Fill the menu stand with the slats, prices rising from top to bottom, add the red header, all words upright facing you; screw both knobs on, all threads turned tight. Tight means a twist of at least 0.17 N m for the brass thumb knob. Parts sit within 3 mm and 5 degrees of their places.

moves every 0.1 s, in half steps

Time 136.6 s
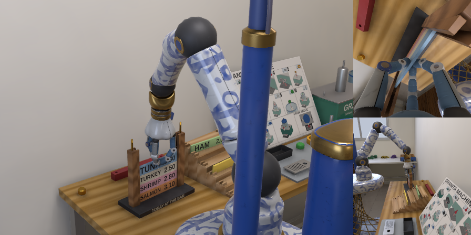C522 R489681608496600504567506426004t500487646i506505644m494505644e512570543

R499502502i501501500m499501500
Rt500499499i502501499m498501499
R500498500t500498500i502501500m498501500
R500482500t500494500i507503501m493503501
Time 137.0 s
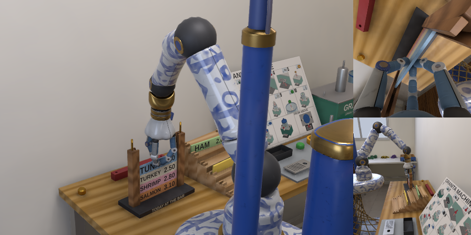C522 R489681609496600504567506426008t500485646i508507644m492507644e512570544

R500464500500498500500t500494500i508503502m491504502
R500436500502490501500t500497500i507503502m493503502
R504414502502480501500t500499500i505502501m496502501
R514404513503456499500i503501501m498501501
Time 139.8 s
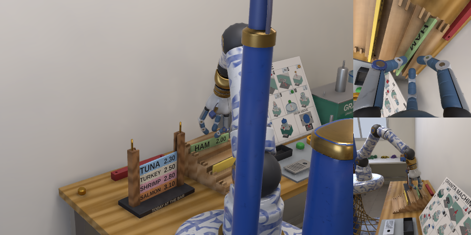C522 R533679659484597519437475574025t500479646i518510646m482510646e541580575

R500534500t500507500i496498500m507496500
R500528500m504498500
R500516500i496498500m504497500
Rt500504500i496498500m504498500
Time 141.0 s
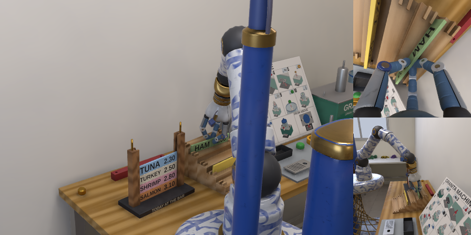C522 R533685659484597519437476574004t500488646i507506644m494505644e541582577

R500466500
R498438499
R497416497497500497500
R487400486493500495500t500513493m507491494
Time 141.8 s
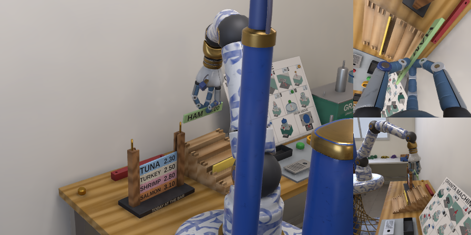C522 R524652650491599511435485574003t500488646i507505643m494505644e537572563

R426446423487498490500m506491495
R422462417487498490500
R420472416487498490500
R417482415487498490500
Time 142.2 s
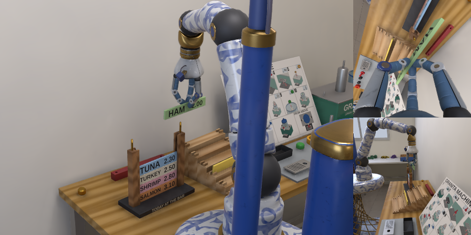C522 R508642632498600503433496574003t500487646i507505644m494505644e532567553

R417494415489498491500
R422508419492498494500t500514492i495492496m505490495
R433518428493500497500
R457526453494500498500
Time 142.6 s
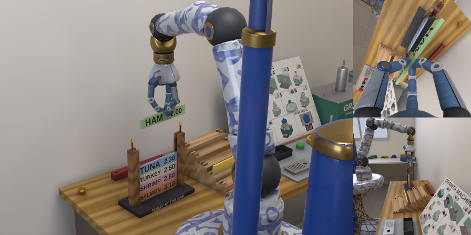C522 R492643614503600497433504574003t500487646i507505644m493504644e528565546

R479530478
R492520492i496492497
hold
hold
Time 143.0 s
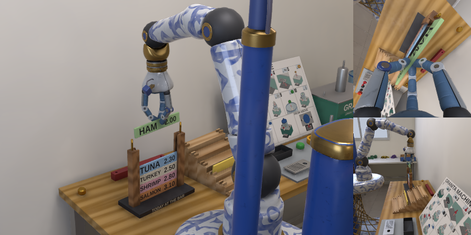C522 R489648611504600496432505573003t500487646i507505644m493504644e527565546

hold
R499502502499500502500
R499504502500498504500t500515491i497492496m504490495
R502506501499498506500
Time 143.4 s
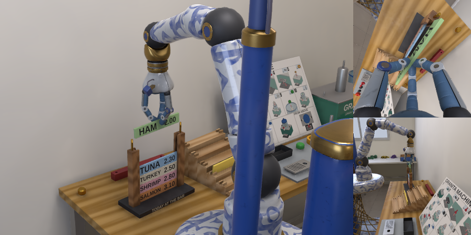C522 R489648612501600496432504573003t500487646i507505644m493504644e528565546

R502508501498498506500
R500510500498498506500
R500514500t500516491i498493497m503490496
R502526501501498503500
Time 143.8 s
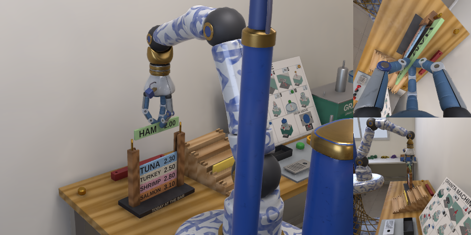C522 R489651612498600495431503572003t500487646i507505644m493504644e528565547

R500538500
R500542500
R500544500
R500544500
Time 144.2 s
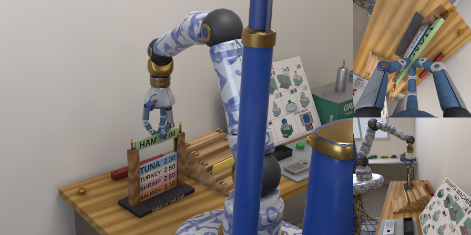C522 R489661612498600495430502572003t500487646i507505644m493504644e527566549

R500544500
R500544500
R500544500i499492498
R500536500e485508509
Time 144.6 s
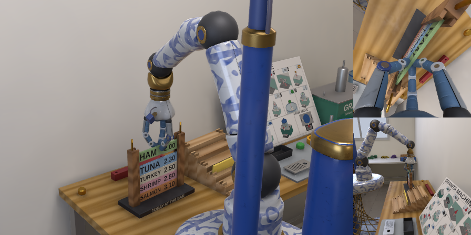C522 R489671612498600495430502572003t500487646i507505644m493504644e525568552

R500526500
R501512498500500500500
hold
hold
R500500500
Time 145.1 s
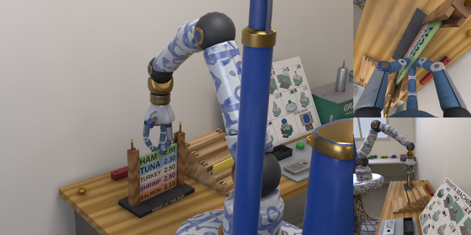C522 R489673612498600495430502572003t500487646i507505644m493504644e523569553

Rt500512494i498495499m503495498
Rt500504498i500498499m501498499
Rt500499500i501500500m499500500
Rt500499500i501500500m499500500
R500502500t500499500i502501500m498501500
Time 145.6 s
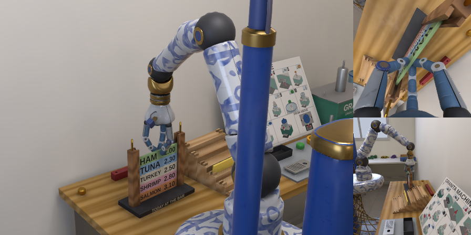C522 R489673612498600495430502572006t500485646i508506644m493505644e523569553

Rt500498499i503501500m497501500
R500498500t500495500i507503501m493503501
R500486500t500494500i508504502m491504502
R500468500t500497501
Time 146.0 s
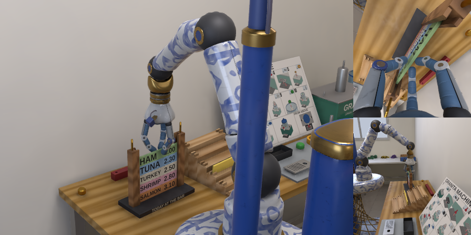C522 R489671612498600495430502572020t500479646i515509645m485508645e523569552

R502440501t500499500i504502501
R504418502m498501501
R520406509502500501500i502501501
R540408519504500502500
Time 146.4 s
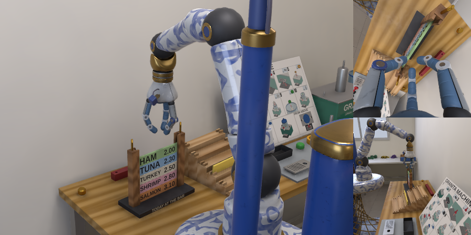C522 R492653613497600496430501572025t500479646i518510646m483510646e528565547

R568432533505500504500m499501500
R590462545507500505500
R603492550507502503500
R606514552507502503500
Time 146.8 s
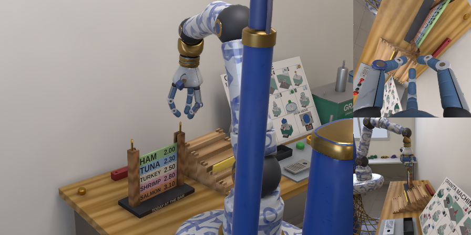C522 R511647623494600501431495572026t500479646i518511647m482511646e535563545

R604534551507500503500
R599548549509500504500
R592560544510500502500
R585570541508500501500
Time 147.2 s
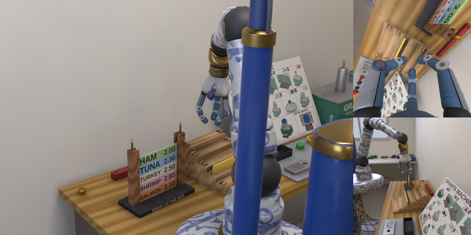C522 R533658633491599507431489571026t500479646i518511647m482511646e539565552

R578584537507500503500
R567594533507502503500
R550596526507502503500
R532594516
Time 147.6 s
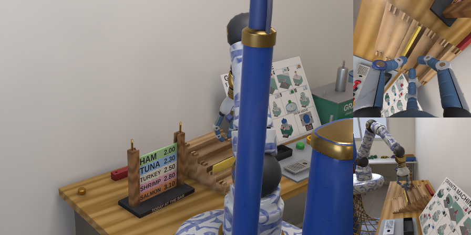C522 R546678640489599511432484572026t500479646i518511647m482511646e543571564

R517576507504500500500
R506550502
R498524499
R498506499500500500500
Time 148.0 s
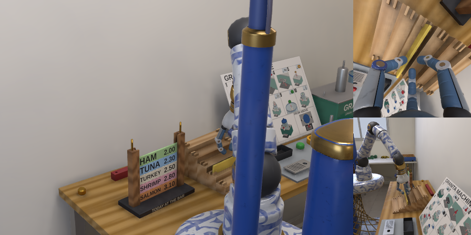C522 R547687641489599512432483571026t500479646i518511647m482511646e544575569

hold
hold
R500516500
R500534500t500502500i498498500m502499500
R499536502t500508500i496497500m507496500
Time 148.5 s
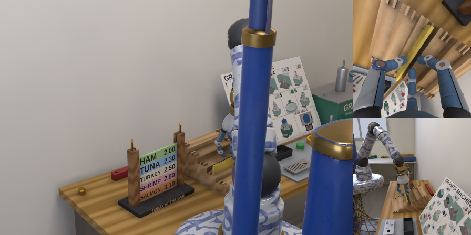C522 R547691641489599512432483571025t500480646i518510647m482511646e544577571

R500528500t500505500i496497500m508495500
R500516500t500504500i495498500m504497500
Rt500504500i495498500m504498500
Rt500502499i497498498m503498498
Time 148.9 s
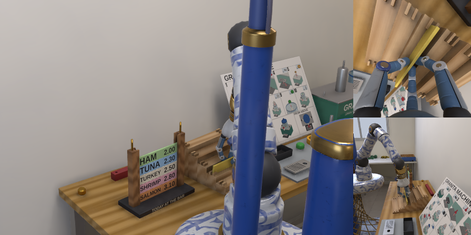C522 R547695641489599512432483571012t500486647i512508647m488507647e545578573

Rt500506497i492495495m509494495
Rt500510494i487492491m514491491
Rt500512494i487492492m514491491
hold
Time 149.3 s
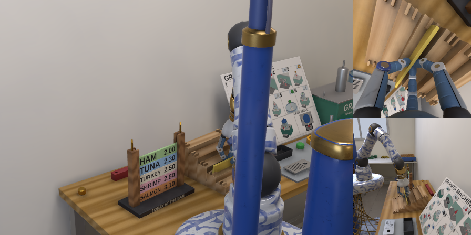C522 R547695641489599512432483571003t500487646i507505643m494505644e545578573

hold
R500482500
R498460499500502500500
R495436496497514501500
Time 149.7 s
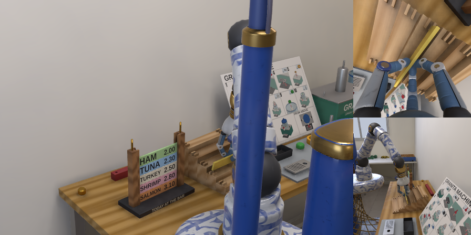C522 R547691641489599512432483572003t500487646i506505643m494505644e544577571

R492420494497530503500
R484412491493556506500
R475414487488580508500
R464420482485598509500
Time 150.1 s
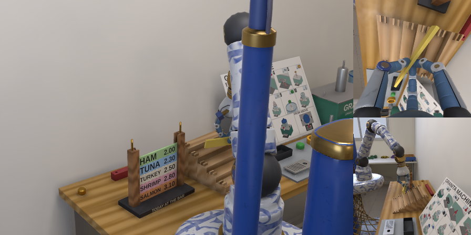C522 R543673639489599512466485593003t500487646i506505643m494505644e540570561

R458424476485608509500
R449430472488610508500
R443438469488612508500
R438444467488612508500
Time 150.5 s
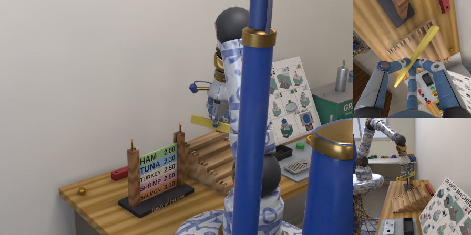C522 R533657633492599510546495589003t500487646i506505643m494505644e534565550

R435450464488612508500
R431456462488612508500
R428462461488614508500e478494465
R426468460489614506500e479496467
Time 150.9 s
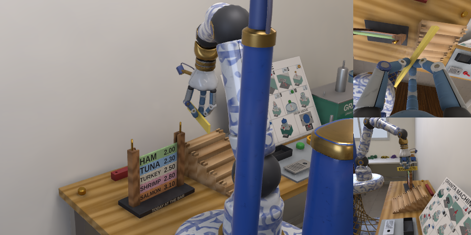C522 R518648624493599508597505525003t500487646i506505643m494505644e531563541

R422474458490612504500
R422480458491608505500
R420488457491600505500
R422498458494580504500
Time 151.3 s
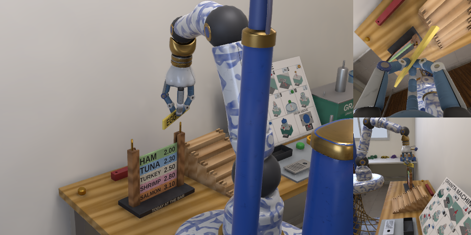C522 R501643615495600506585507448003t500487646i506505643m494505644e527562535

R426508460496556500500
R447520471497530501500
R470526485499512502500
R490518493
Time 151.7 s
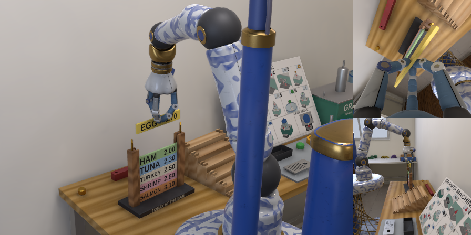C522 R489647609496600506568507427003t500487646i506505643m494505644e524563533

hold
hold
hold
R500506500
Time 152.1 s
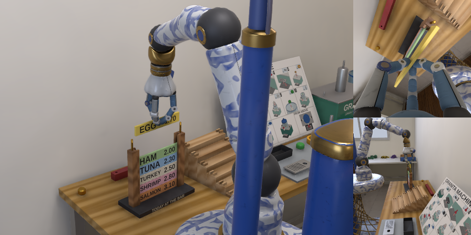C522 R489648608496600506568507427003t500487646i506505643m494505644e524563533

R498512499499500502500
R498518499
R500522500
R502534501498498499500
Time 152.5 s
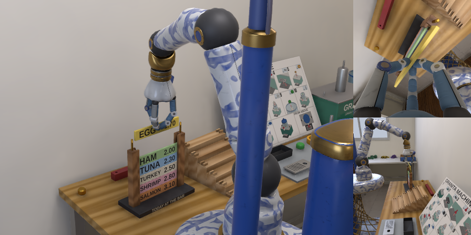C522 R488652608495600505568507427003t500487646i506505643m494505644e522563534

R502544501
R500548500
R501548498
R500540500
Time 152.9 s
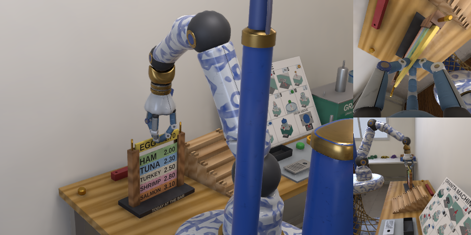C522 R489663608495600504568506427003t500487646i506505643m494505644e519565536

R500530500502500501500
R500518500
hold
R500500500
hold
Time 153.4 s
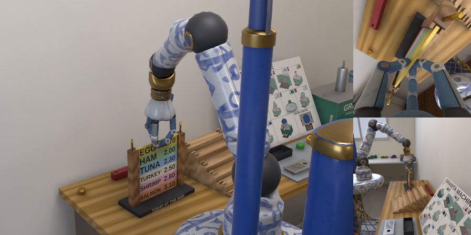C522 R489666608495600505568507427003t500487646i506505643m494505644e517566537

Rt500509496i493495496m508494495
Rt500503499i498498499m503498499
Rt500499500i501500500m499500500
Rt500499500i501501500m499501500
Rt500499500i502501500m498501500
